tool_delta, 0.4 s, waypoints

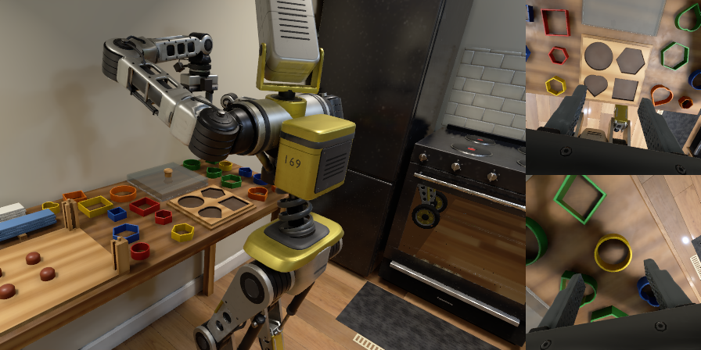R -106 498 1412, 0 100 0, 87 0 49, 70. L -178 273 1098, 2 100 -1, 69 0 73, 61. Base. Camera 588, 4 39 92, 100 -10 0

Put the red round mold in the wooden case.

R499499535501500500500 L437382559501490511500 B500500500
